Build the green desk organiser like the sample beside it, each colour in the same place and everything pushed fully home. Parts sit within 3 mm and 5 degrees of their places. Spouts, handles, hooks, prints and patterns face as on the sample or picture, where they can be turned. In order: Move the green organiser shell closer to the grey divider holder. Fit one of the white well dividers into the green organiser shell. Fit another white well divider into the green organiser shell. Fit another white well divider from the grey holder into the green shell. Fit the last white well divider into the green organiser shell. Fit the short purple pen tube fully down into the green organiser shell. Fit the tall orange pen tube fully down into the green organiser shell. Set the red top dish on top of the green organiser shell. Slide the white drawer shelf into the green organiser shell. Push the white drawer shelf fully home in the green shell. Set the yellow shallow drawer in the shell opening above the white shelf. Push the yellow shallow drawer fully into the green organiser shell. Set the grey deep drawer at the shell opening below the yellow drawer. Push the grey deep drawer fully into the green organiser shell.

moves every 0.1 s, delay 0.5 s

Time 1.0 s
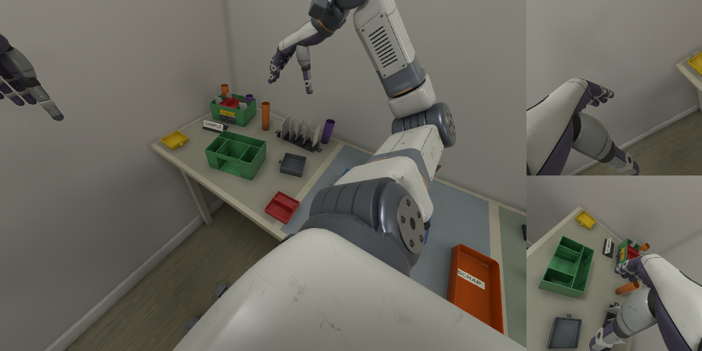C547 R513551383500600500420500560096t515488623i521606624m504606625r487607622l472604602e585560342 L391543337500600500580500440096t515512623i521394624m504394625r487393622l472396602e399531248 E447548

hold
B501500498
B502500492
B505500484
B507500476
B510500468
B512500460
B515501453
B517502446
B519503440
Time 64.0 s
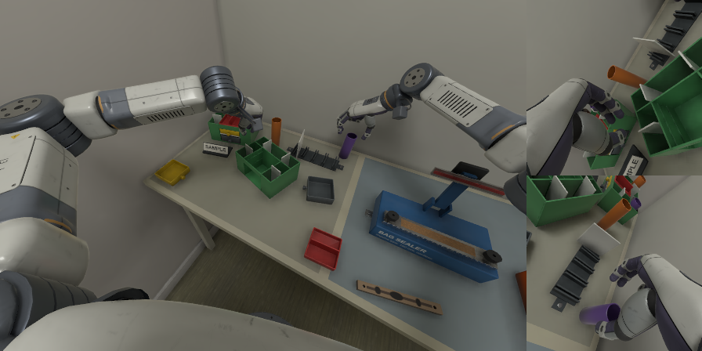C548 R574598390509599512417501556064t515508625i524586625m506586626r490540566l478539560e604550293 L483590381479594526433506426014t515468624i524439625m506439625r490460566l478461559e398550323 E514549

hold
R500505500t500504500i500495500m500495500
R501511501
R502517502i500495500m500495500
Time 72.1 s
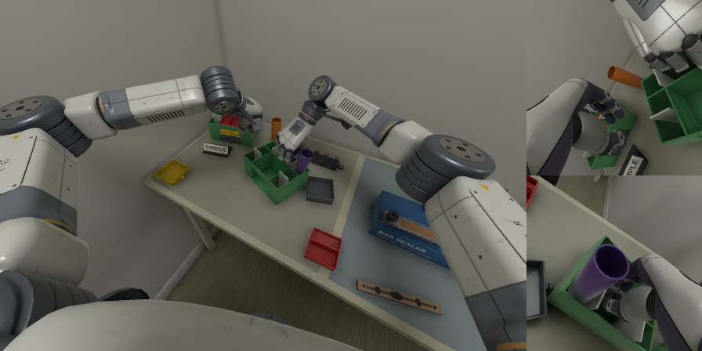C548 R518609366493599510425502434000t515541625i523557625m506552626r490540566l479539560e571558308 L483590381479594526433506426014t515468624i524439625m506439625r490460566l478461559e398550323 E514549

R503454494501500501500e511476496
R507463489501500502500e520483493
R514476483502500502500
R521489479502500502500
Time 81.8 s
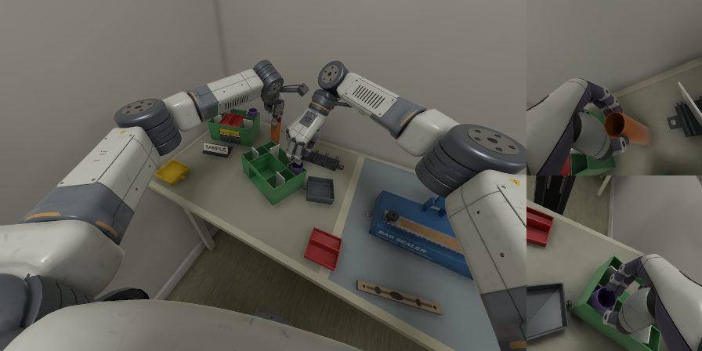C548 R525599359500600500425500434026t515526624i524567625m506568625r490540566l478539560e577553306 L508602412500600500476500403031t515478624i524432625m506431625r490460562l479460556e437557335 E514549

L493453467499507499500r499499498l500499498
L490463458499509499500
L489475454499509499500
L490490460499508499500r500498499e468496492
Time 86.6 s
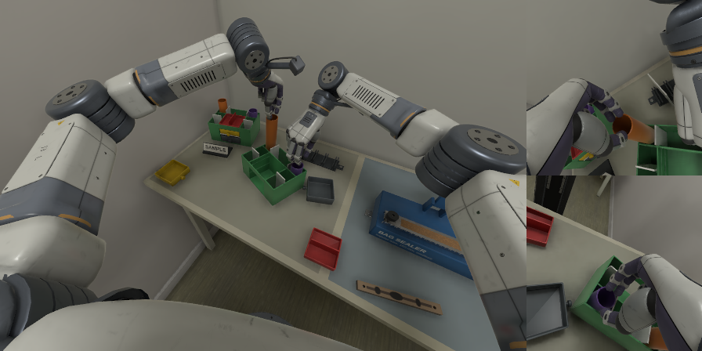C548 R525599359500600500425500434026t515526624i524567625m506568625r490540566l478539560e577553306 L502576385500600500459500409021t515471624i524435625m507435625r490460566l479461559e417547331 E514549

L500510500t499515506i501494502m501492505e497502499
L500513500r500500501l500500501e497502499
L499513500m501495502
L499517500t499511503i501494502m500494502
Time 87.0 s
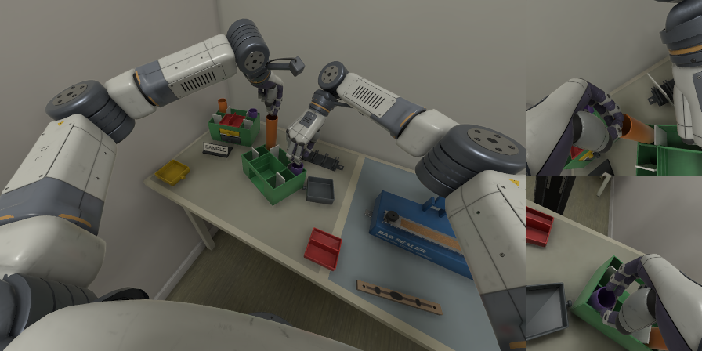C548 R525599359500600500425500434026t515526624i524567625m506568625r490540566l478539560e577553306 L502577385500600500459500409000t517452618i523445623m505447620r490460563l478461557e417547331 E514549

L499520502t499513503i501493502m500493502
L498520502t499515504i501491503m500491504
Lt499517504i502490503m500489505
Lt500519504i502489503m501488505
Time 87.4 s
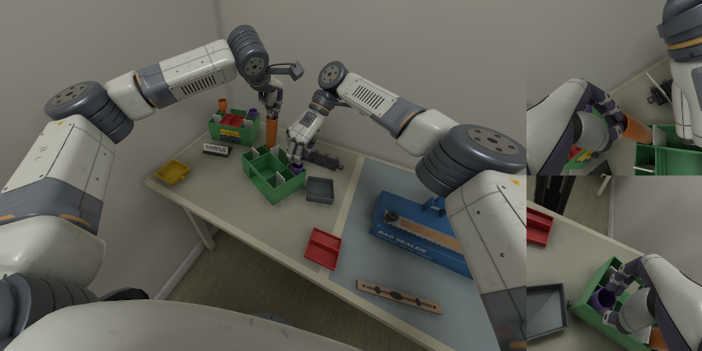C548 R525599359500600500425500434026t515526624i524567625m506568625r490540566l478539560e577553307 L503579385501600501458501409000t516459622i523444624m506444624r490460566l478461559e416548332 E514549

Lt500521504i502488503m501487505
L498514501t500523505i503487504m501486506
L499519502t500525505i503486504m500484506
L499526503t500527505i503485503m500483506
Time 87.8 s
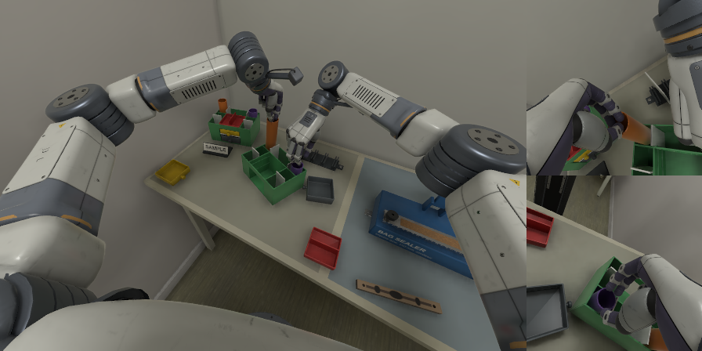C548 R525599359500600500425500434026t515526624i524567625m506568625r490540566l478539560e577553307 L503581385501600502458502409000t515458622i523444624m506445622r490460566l478461559e416549332 E514549

L498532503t500529505i503485503m500482506
L498536503t501532505i503484503
L498538503t501534505i503483504m500480507
L498537503t501535505i503482504m500479507
L498534502t502536504i503481503m500478507
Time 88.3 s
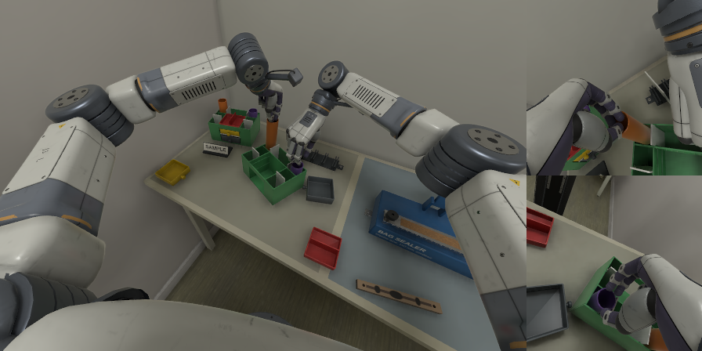C548 R525599359500600500425500434026t515526624i524567625m506568625r490540566l478539560e577553307 L503582385501600502459502409000t515458622i523443625m506444623r490460566l478461559e416549332 E514549

L498530502t502538504m500477507
L498523502t503540504i504480503
Lt503541504m500476506
Li504480503m499475506
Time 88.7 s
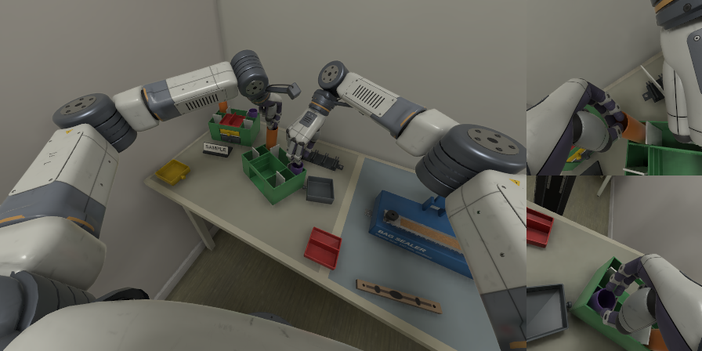C548 R525599359500600500425501434026t515526624i524567625m506568625r490540566l478539560e577553307 L503590386501600501458502409000t515458622i523443624m506444623r490460566l478461559e415554332 E514549

Lt504541504m499474506
Lt505541504i504479503
L499515503m499473506
L499517503t506542504i505479504m499472506
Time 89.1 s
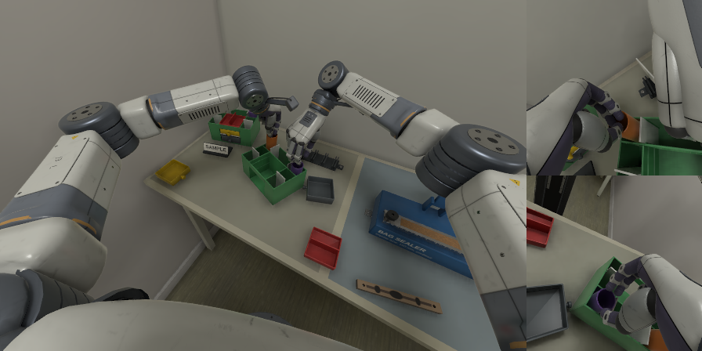C548 R525599359500600500425501434026t515526624i524567625m506568625r490540566l478539560e577553307 L503597386501600501459501409001t514458621i523441624m506443624r490460566l478461559e415557332 E514549

L499517503m499471506
hold
Lt506543504i505479503m499470505
Lm499470505
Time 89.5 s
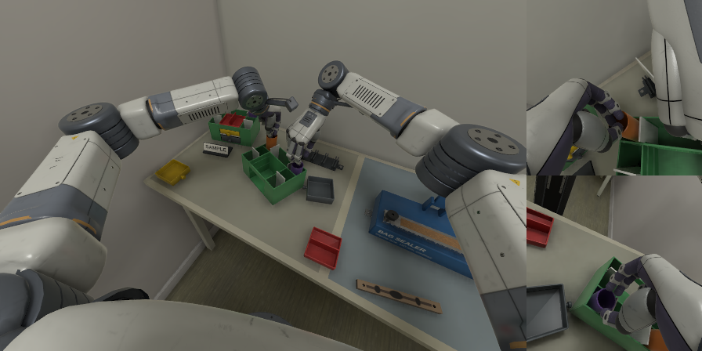C548 R525599359500600500425501434026t515526624i524567625m506568625r490540566l478539560e577553307 L502597386501600501459501409002t515458621i523440624m506442624r490460566l478461559e415557332 E514549

Li505479502
Lt504544504
L500513502t504550503i505472501m498463503
L500505501i505471501
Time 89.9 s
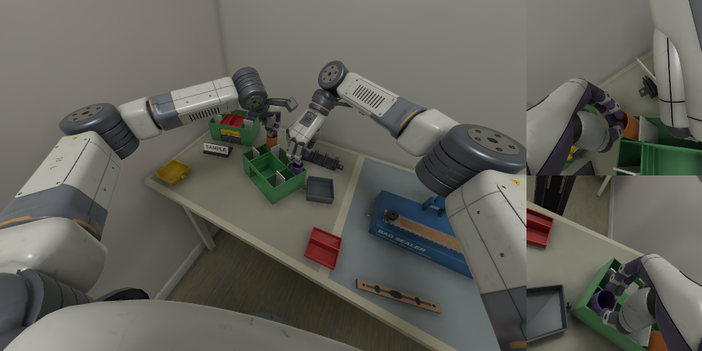C548 R525598359500600501425501434026t515526624i524567625m506568625r490540566l478539560e577553308 L503597387502600501459502409003t517458621i523439626m506441625r490460566l478461559e415557332 E514549

L500497501t504551503i505472500m497465502e502494501
L500489501t498505500m496486499e501489501
L500485499t495477500i501502499m497501499
L500490498t496472501i498512501m500514500
Lt497481499i496519501m502523499
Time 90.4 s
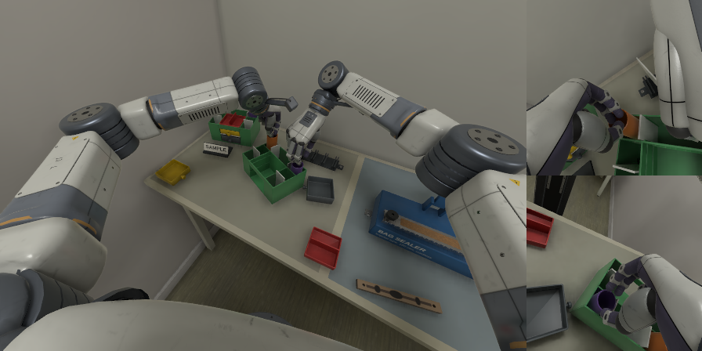C548 R525599359500600500425501434026t515526624i524567625m506568625r490540566l478539560e577553307 L503597386502600501459501409017t519464622i524431626m507432626r490460566l478461559e415557332 E514549

Lt498491499i496518500m503522498
Li498512499m502515498
Li499506499
R500499499 L500498499t500500499m500502499
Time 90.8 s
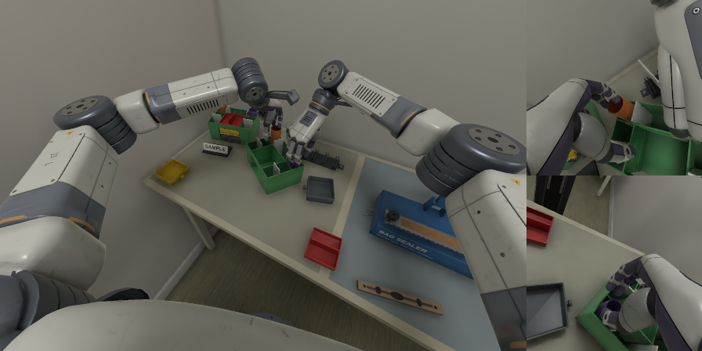C548 R525598359500600500425500434026t515526624i524567625m506568625r490540566l478539560e577553306 L502593385500600500459500409064t517488626i528411625m504407627r490460566l478461559e415554331 E514549

R504495498 L500493500i500500499
R510488498 L500487500t500501500i500499500m500499500
R519478496 L503487492
R526469493 L507491482
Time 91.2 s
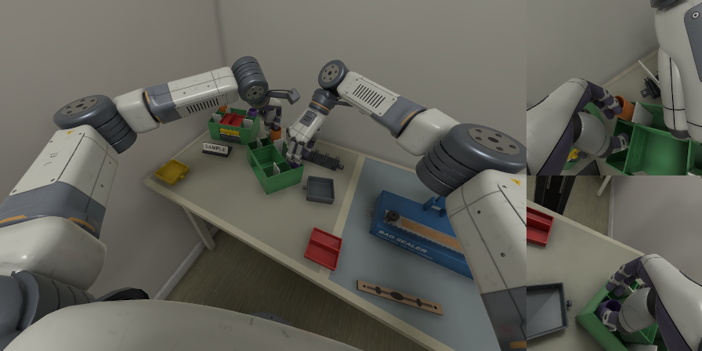C548 R525599359500600500425500434026t515526624i524567625m506568625r490540566l478539560e577552306 L502592385500600500459500409028t515474625i524431626m506431626r490460566l478461559e415553331 E514549

R533462491 L513502469
R536458491e522478490 L518511459500501500500
R534460492e519478489 L521518449
R528466493e514482491 L522520445
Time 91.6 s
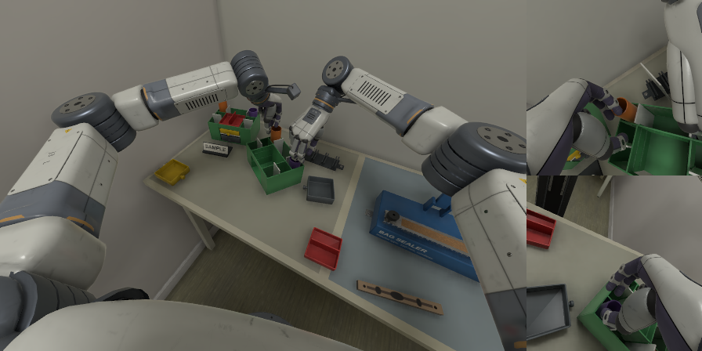C548 R528595358500600500425500434026t515526624i524567625m506568625r490540566l478539560e578551306 L502589385500600500459500409028t515475624i524432625m506432625r490460566l478461559e415552331 E514549

R520476495 L523521443
R513485497 L523520444
R506494499 L524521443499501500500
R502498500 L524520443e534510505
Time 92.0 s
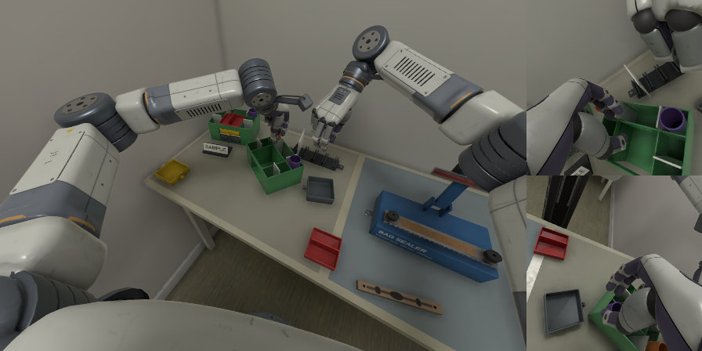C548 R542579355500600500425500434026t515526624i524567625m506568625r490540566l478539560e587545302 L508591371500600500458501409029t515475624i524431626m506432625r490460566l478461559e416553331 E514549

R500500500 L524520443e538509505
L523520443
L523521443
L523520444500501500500
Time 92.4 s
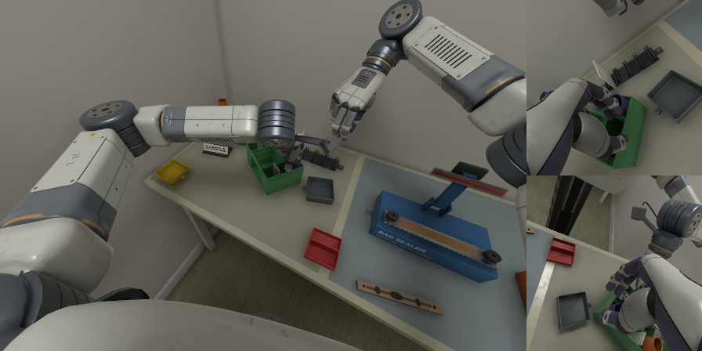C548 R549570353500600500425500434026t515526624i524567625m506568625r490540566l478539560e592540299 L518599348500600501458501409029t515475624i524431626m506432625r490460566l478461559e422557333 E514549

L521517450
L518514458e543512491
L513511470e531506493
L508507480e519505495
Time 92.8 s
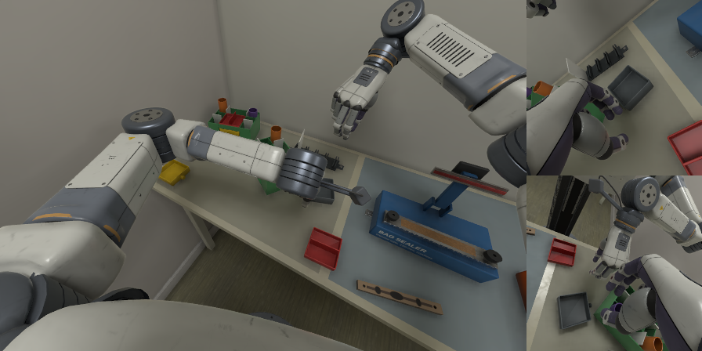C548 R549570353500600500425500434026t515526624i524567625m506568625r490540566l478539560e592539299 L528607324501600500457500410029t515475624i524431626m506432625r490460566l478461559e438561335 E514549

L503504491
hold
hold
hold
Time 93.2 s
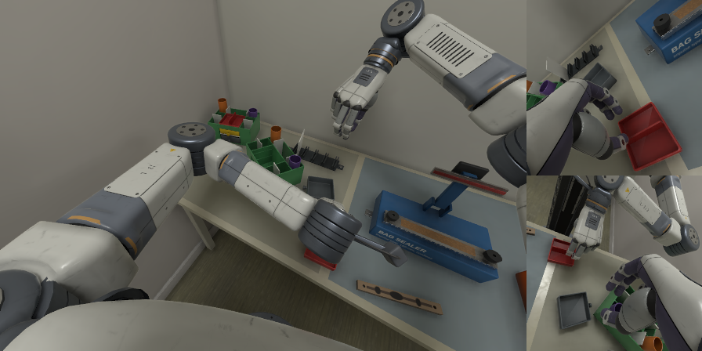C548 R549570353500600500425500434026t515526624i524567625m506568625r490540566l478539560e592539299 L536614304501600501457501410029t515475624i524431626m506432625r490460566l478461559e457569333 E514549

L500504500t500495500i500506500m500505500
L499510501
L499516501t500495500i500506500m500505500
L499519501t500495500i500506500m500505500
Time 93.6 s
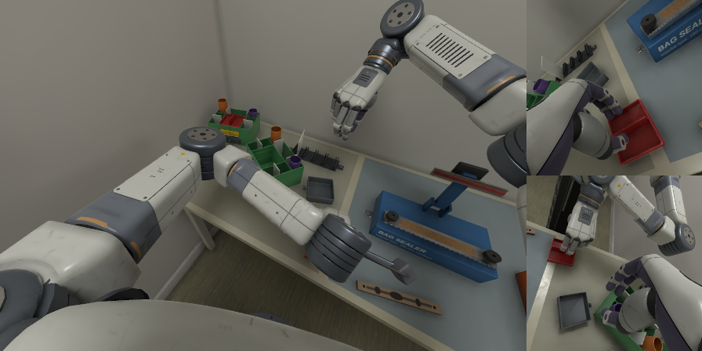C548 R549570353500600500425500434026t515526624i524567625m506568625r490540566l478539560e592539299 L538616300501600500457501410029t515475624i524431626m506432625r490460566l478461559e463570331 E514549

L500517500t500496500i500506500m500505500
L500512500t500496500i500506500m500505500
L500506500t500496500i500506500m500505500
Lt500496500i500506500m500505500
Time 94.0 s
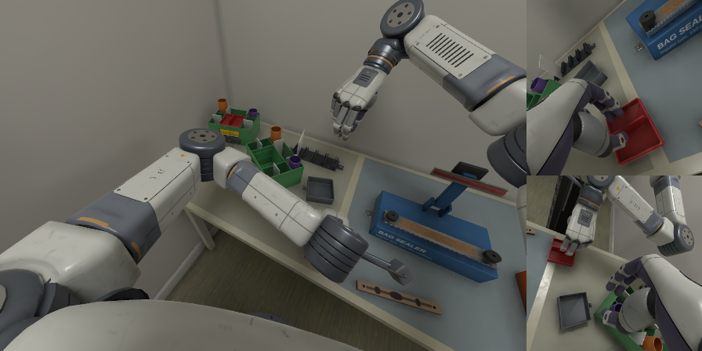C548 R549570353500600500425500434026t515526624i524567625m506568625r490540566l478539560e592539299 L537619301501600500457501410020t515471624i524436626m506436625r490460566l478461559e462571331 E514549

Lt500495500i500506500m500505500
Lt500495500m500506500
Lt500495500
Lt500495498i498505498m500502498
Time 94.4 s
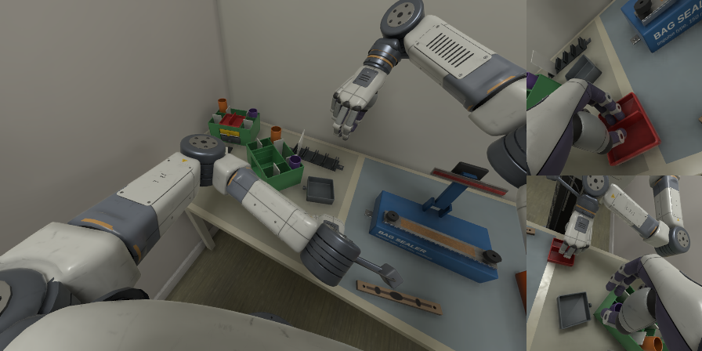C548 R549570353500600500425500434026t515526624i524567625m506568625r490540566l478539560e592539299 L537625301501600500457500410009t515467624i524443626m506441625r490460566l478461559e461575330 E514549

Lt501490496i498507497m499503497r500500498l501500498
Lt502485494i497509496m499505496r500500497
Li498507497m499506497l501500497
Li498508497m500507497r500500497
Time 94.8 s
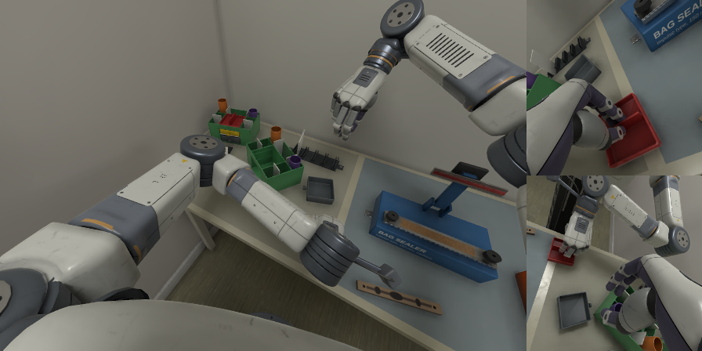C548 R549570353500600500425500434026t515526624i524567625m506568625r490540566l478539560e592539299 L537625301501600500457501410001t515463625i525447626m507447626r490460566l478461559e461575330 E514549

Lr500500497l501500498
Ll500500498
L500498500r500500497l500500498
L500491500
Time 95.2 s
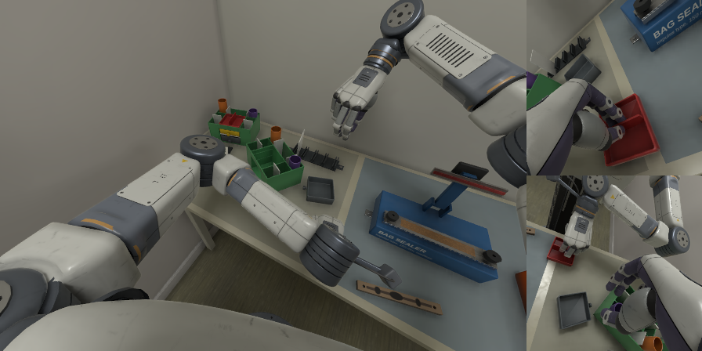C548 R549570353500600500425500434026t515526624i524567625m506568625r490540566l478539560e592539299 L537625301501600500457500410000t515462624i524449625m506447625r490460564l479461558e461575330 E514549

L499482501r500500497l500499498
L497469505500499500500e499481505
L493459512500496501500e496465509
L488454523501491500500r499499499l500499498e490444511
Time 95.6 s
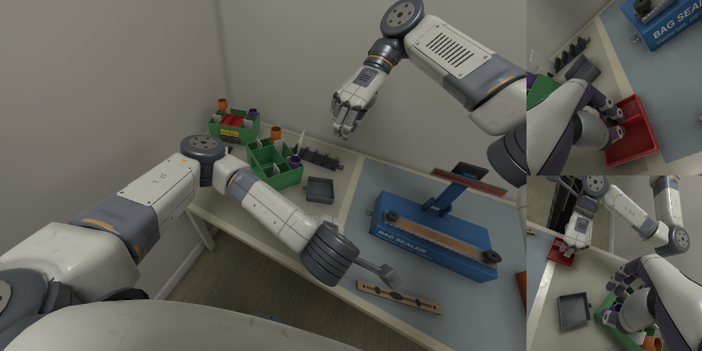C548 R549570353500600500425500434026t515526624i524567625m506568625r490540566l478539560e592539299 L537625301501600500457500410000t515462624i524449626m507447625r491460561l479461555e461575330 E514549

Re500499499 L481457535501486500500e480431510
L476468546502482500500e469447507
L472478554502479500500r500499499l500499499e466460502
L470485558502478500500e463473501
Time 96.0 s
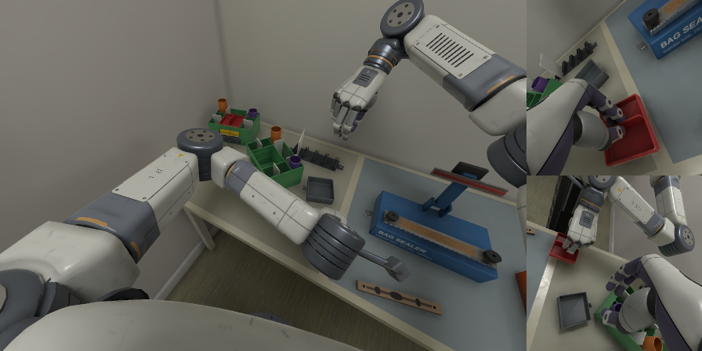C548 R549570353500600500425500434026t515526624i524567625m506568625r490540566l478539560e592539299 L536616302501600500458501409000t515462624i524449626m507447625r491460558l479460553e461571331 E514549

L469487559502477500500e467483499
L469489558502477500500r500498499e470493499
L470489558503478500500e476495498
L470489558503478500500
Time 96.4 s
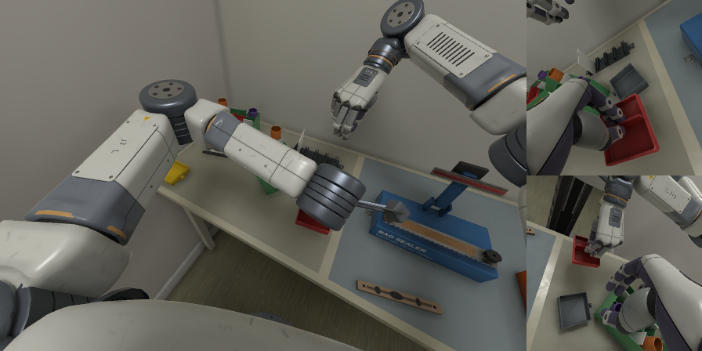C548 R549570353500600500425500434026t515526624i524567625m506568625r490540566l478539560e592539299 L528600318500600502478503403000t515462624i524450626m507447625r490459557l478459551e453548335 E514549

L470489556503478500500
L473492551502480500500
L477497544502483500500
L483509533502487500500
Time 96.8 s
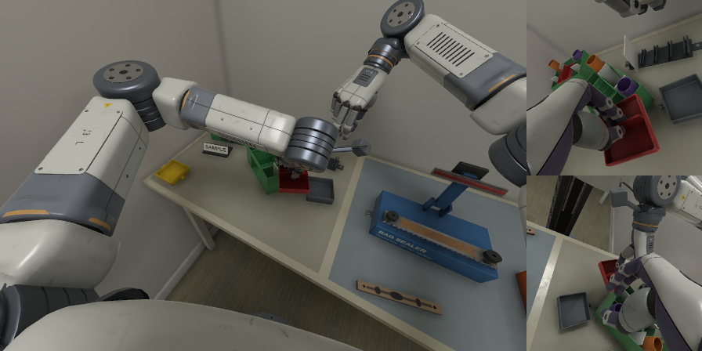C548 R549570353500600500425500434026t515526624i524567625m506568625r490540566l478539560e592539299 L515595342500600505511505401000t515462624i524450626m507447625r490458556l478458551e439540335 E514549

L488520523502491500500e501508501
L495524511501496500500
L499519503
L500510500
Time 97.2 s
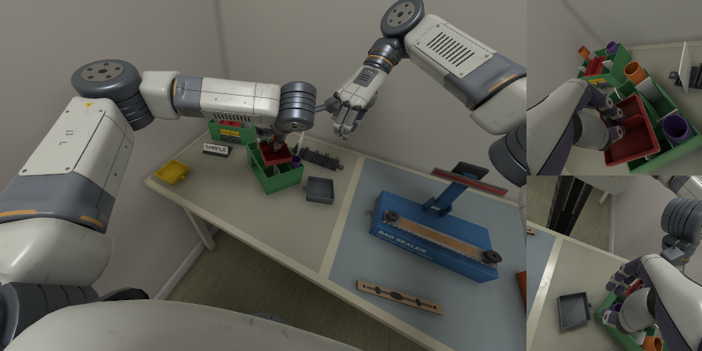C548 R549570353500600500425500434026t515526624i524567625m506568625r490540566l478539560e592539299 L503591365498600507539508408000t515462624i524450626m507447625r490457556l478458551e431540334 E514549

hold
hold
L500503499501498498500t503485495i498507498
L500506499502498496500
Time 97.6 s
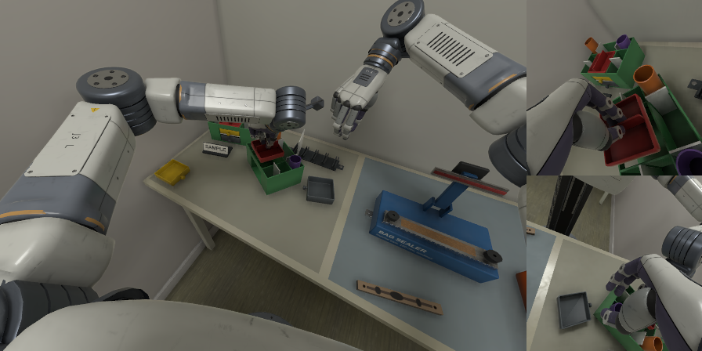C548 R549570353500600500425500434026t515526624i524567625m506568625r490540566l478539560e592539299 L499598373497600508549509414000t515462624i524450626m507447625r490457556l478458551e431543334 E514549

L500506500
L500504500
L500503499500499500500
L500502498
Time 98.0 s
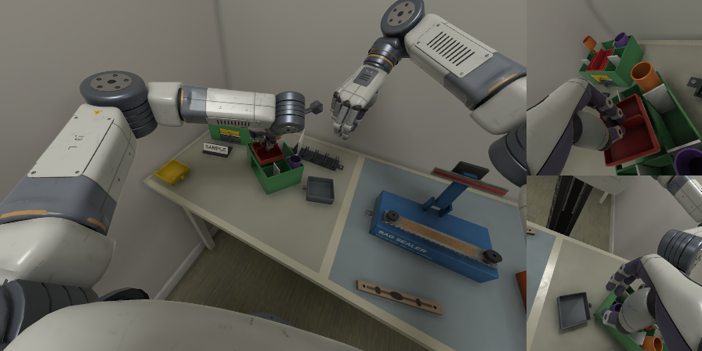C548 R549570353500600500425500434026t515526624i524567625m506568625r490540566l478539560e592539299 L499600373497600509550509414000t515462624i524449626m507447625r490457556l478458551e431544335 E514549

L499501498500500500500
L499500497
L499500498
L499501499
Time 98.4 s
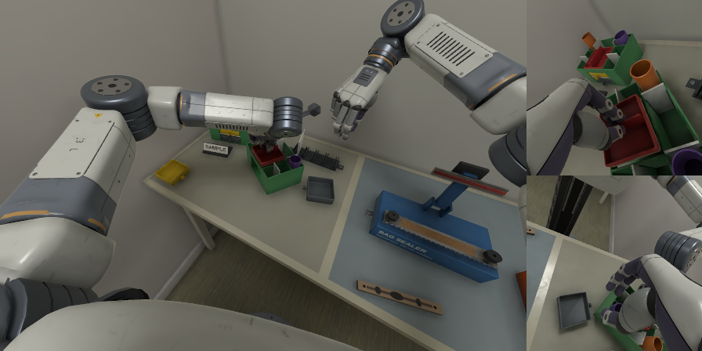C548 R549570353500600500425500434026t515526624i524567625m506568625r490540566l478539560e592539299 L499602373501599511551509415000t515462624i525449626m507447625r490457556l478458551e430546335 E514549

L500502501498500501500
L501504502496500501500
L501504502495500502500
L501505502495500502500
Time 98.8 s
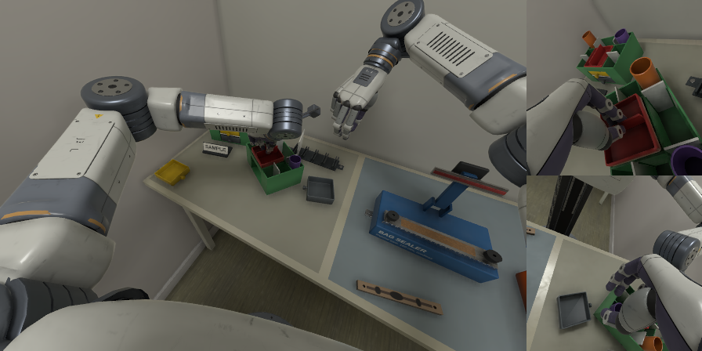C548 R549570353500600500425500434026t515526624i524567625m506568625r490540566l478539560e592539299 L498602372501599511551509415000t515461624i525449626m507447625r490457556l478458551e429546335 E514549

hold
hold
L500500500
hold
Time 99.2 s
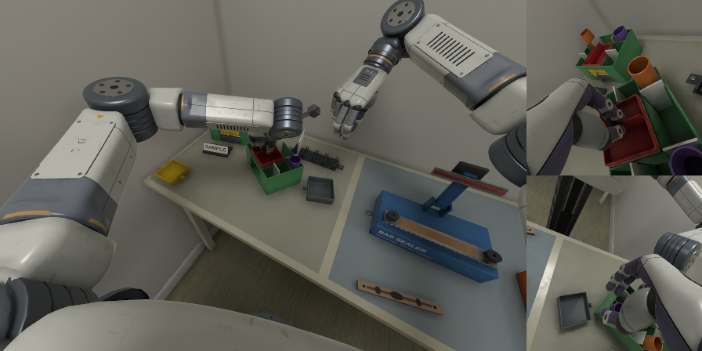C548 R549570353500600500425500434026t515526624i524567625m506568625r490540566l478539560e592539299 L498603373500600507552506415000t515461624i525449626m507447625r490457556l478458551e430547335 E514549

Lt504482493i497509496m498509495
L500503501t505471486i495515493m498514492r500500501l500500501
L501507501t506465481i494518491m498517489
L501508501m500517490
L500507501i493517492m502516491r500500499l501500500
L500505501t507465481
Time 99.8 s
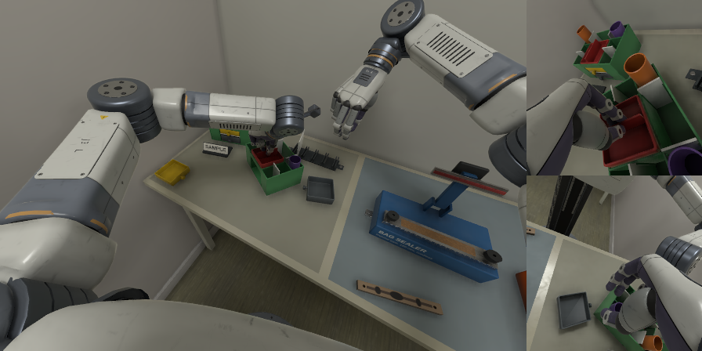C548 R549570353500600500425500434026t515526624i524567625m506568625r490540566l478539560e592539299 L499604373498600504551504414000t515461624i525449626m507447625r490457556l478458551e431547335 E514549

hold
hold
hold
R500500500 L500502500t503481492i496509496m500509495
